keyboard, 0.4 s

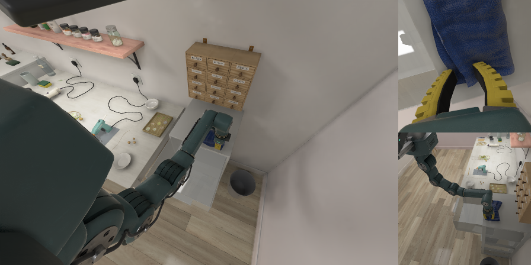R 116 673 400, 5 99 13, 36 -14 92, 34. Base. Head 113 54. Camera 1565, 0 81 58, 100 0 0

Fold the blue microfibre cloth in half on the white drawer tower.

> d1 r27 w2 k4 j1 x4
